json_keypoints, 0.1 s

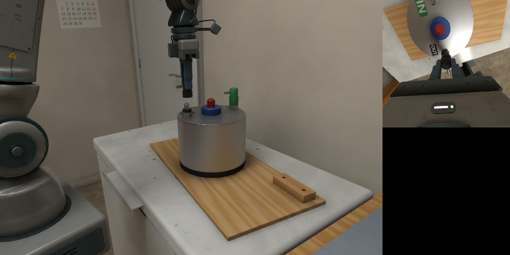R 505 -23 276, 0 0 -100, -48 -88 0, 23. Camera -22 -591 416, 65 69 -33, 72 -70 -4
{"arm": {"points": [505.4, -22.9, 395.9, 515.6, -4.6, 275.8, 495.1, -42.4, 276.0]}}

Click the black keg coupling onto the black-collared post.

{"arm": {"points": [505.4, -19.4, 387.8, 510.0, -10.4, 267.8, 499.4, -27.8, 267.8]}}
